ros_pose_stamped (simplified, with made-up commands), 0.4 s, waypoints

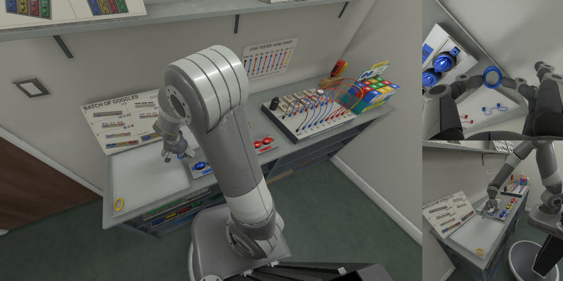R 500 190 895, 17 -7 -98, 54 84 3, 34, tips 0 -30 158, 30 96 176, 0 27 160, -30 97 176. Base. Camera 13 139 1592, 61 -15 -78, -24 -97 0
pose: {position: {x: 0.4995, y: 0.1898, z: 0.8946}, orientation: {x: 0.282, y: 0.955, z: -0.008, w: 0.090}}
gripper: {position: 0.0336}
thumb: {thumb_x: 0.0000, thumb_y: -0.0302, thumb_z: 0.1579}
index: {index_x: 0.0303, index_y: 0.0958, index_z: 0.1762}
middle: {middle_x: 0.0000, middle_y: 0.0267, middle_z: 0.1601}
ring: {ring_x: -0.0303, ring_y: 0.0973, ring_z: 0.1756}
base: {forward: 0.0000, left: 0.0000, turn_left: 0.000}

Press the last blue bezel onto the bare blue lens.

pose: {position: {x: 0.4555, y: 0.1366, z: 0.8927}, orientation: {x: 0.482, y: 0.872, z: -0.026, w: 0.085}}
gripper: {position: 0.0196}
thumb: {thumb_x: 0.0000, thumb_y: -0.0254, thumb_z: 0.1560}
index: {index_x: 0.0303, index_y: 0.0957, index_z: 0.1763}
middle: {middle_x: 0.0000, middle_y: 0.0186, middle_z: 0.1568}
ring: {ring_x: -0.0303, ring_y: 0.0970, ring_z: 0.1758}
